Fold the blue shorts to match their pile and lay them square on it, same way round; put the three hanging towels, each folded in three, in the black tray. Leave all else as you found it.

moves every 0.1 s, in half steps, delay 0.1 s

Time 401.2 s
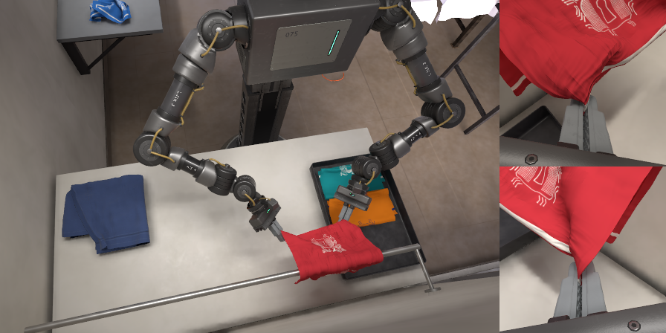C566 R546771304562545436447463423002e443724362 L595771315465546419424536553003e676720400

R462488530507500501500 L465490530507500501500
R461490532507500501500 L466490532507500501500
R462492533507500501500 L465490533506500503500
R464492535507500501500 L463490532506500503500e488502489
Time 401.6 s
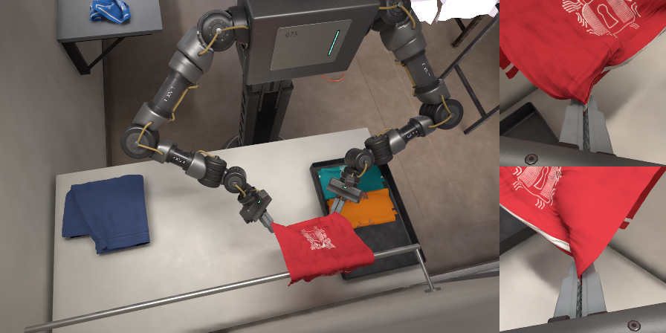C566 R538769311562548438448466422002e434720366 L588769321465550421423533555003e674721399

R464492535507500501500 L466492532507500501500
R466494534507500501500 L469494531507500501500
R466496534507500501500 L468496533507500501500
R466496534509500502500 L469496534507500501500
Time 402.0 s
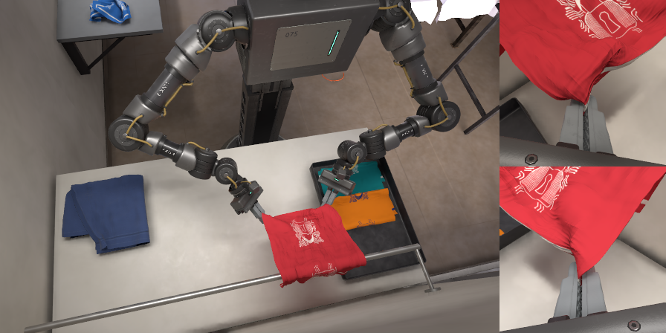C566 R531767318561552440448469420002e427716370 L580768328464553423423529557003e672722397

R467498537509500502500 L469496537509500502500
R467498540509500502500e470472516 L468498541509500502500
R465498541509500502500 L467498543509498502500
R465496541509500502500 L467498543510498501500e479506487
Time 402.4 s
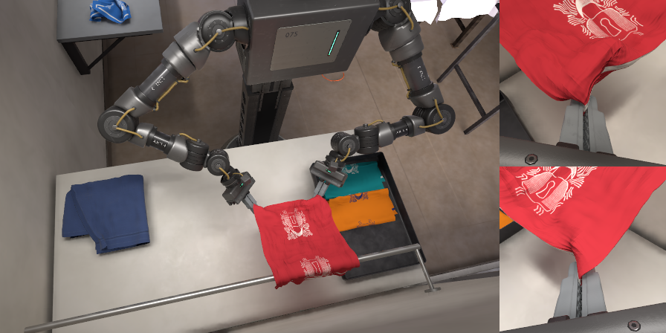C566 R524767326561556444449474418002e420711374 L574767336463557427423525558003e669724396

R467498543509500502500 L467498543510500501500e481502485
R468498541509500502500 L468498541510500501500e479504487
R470500540509500502500 L470498540509500502500e478510491
R474498535509500502500 L474498535509500502500
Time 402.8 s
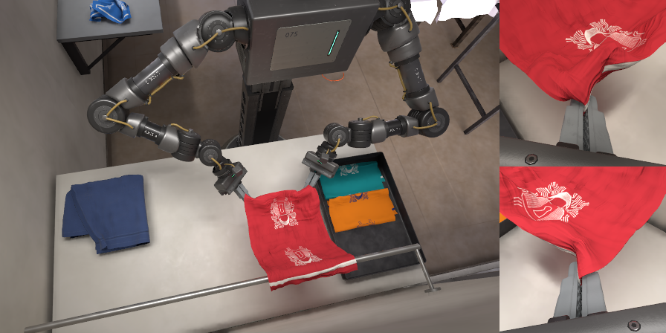C566 R517766335560561447449478417002e414705378 L567766345463562430422520559003e664725394

R478498531507500501500 L479500532507500501500
R481498524506500500500 L483500525506500500500
R485500516 L487500518504500501500
R493500510501500501500
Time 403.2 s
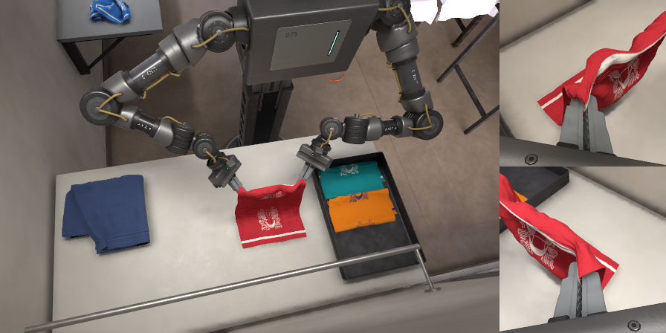C566 R513766341559563450449482416002e410701382 L562766351462564433422517560003e660728393

hold
L501500501
hold
hold
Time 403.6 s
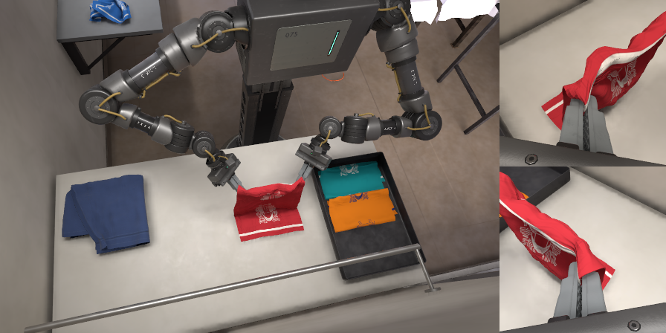C566 R512766342559564451449482416002e409701383 L562766352462565434422516560003e659728393

hold
hold
hold
hold
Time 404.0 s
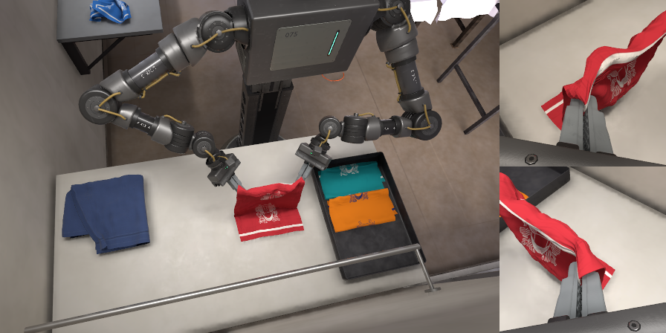C566 R512766342559564451449482416002e409701383 L562766352462565434422516560003e659728393

hold
R496506510503500500500 L499508510503500500500
R494514522504500501500 L497516521
R493522532504500501500 L495522533504500501500
R495524536506500500500 L495524539506500503500e501512514
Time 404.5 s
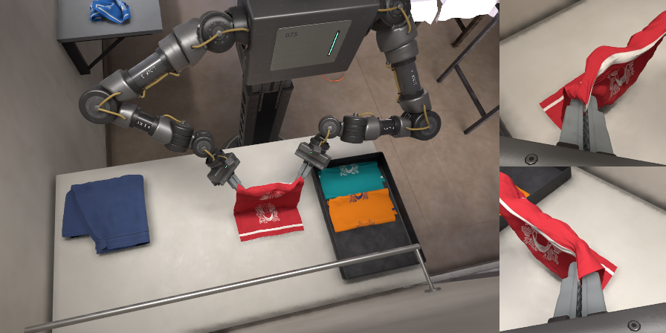C566 R512768344559565452449483415002e409701384 L561768353462565435422515561003e659729393

R494528543507500501500 L495526541507500501500
R492532544509500502500 L495530544507500501500
R491536549509500502500 L493536550509500502500
R490536550509500502500 L493536550509500502500
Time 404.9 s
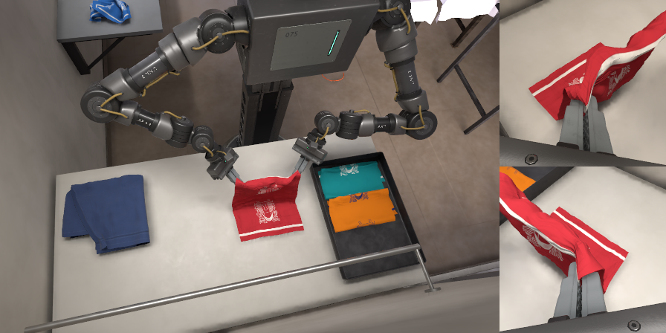C566 R510774352558567455450487415002e409703387 L560774362461568438422512562003e659733397

R490536553509500502500 L491536551509500502500e484520509
R490538553509500502500 L492538554509500502500e478522510
R491538551507500501500 L493536550507498501500e477526514
R493536550507500501500 L493536547507498501500e477530522
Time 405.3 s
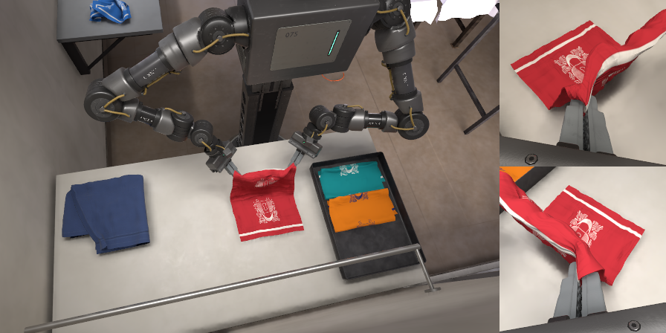C566 R509781363558571459450491414002e408707390 L558782373460571442422506562003e656737400

R493534547509500502500 L494536546507500501500e481528524
R492534544509500502500 L492534544509500502500e486528525
R491534543507500501500 L494534543509498502500e486526525
R492534541507502501500 L494534540507500501500
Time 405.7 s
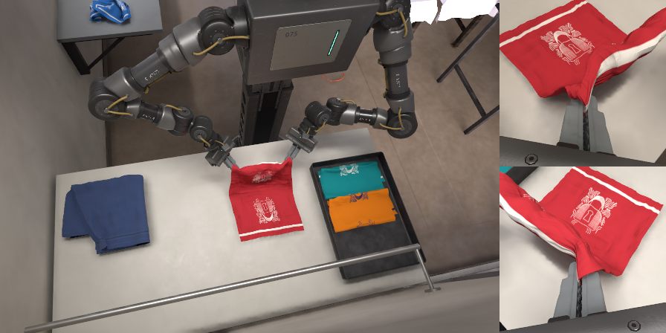C566 R507789373557574464450496413002e409711394 L556789383459574446422502562003e652743405

R492534541507502501500 L494534540507500501500
R492534541506500503500 L494534543507500501500
R492534541506500503500 L494534543507500501500e494528543
R492536541507500501500 L494534540507500501500e497528551
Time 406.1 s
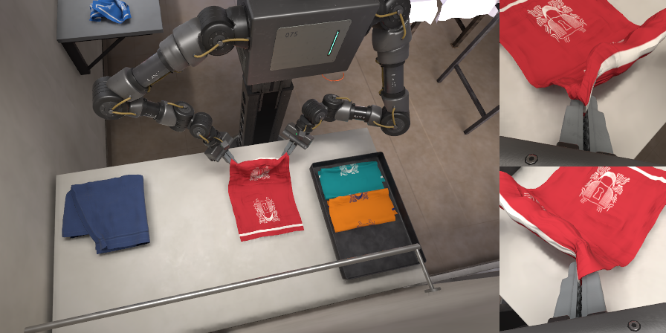C566 R505796382556576467450499414002e409715397 L555797392459576450422498562003e650748410

R494536540507500501500 L495536541507500501500
R494534540506500503500 L495536541506500503500
R493532537506500503500 L495534539506500503500
R493532537507500501500e509516505 L495532536507500501500
